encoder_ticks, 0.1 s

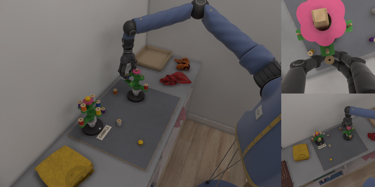R joints 118 46 -130 84 -72 22 73, 851 -484 166, 1 3 -100, 62 78 3, 17, tips 0 -20 176, 15 20 178, -15 19 178. Torso joints 624. Base. Camera 595 651 987, 10 -75 -65, -98 -17 4
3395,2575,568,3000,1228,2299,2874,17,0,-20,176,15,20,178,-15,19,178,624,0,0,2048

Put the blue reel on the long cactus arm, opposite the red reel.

3389,2575,570,3001,1233,2294,2876,2,0,-9,173,15,11,175,-15,11,175,624,0,0,2048
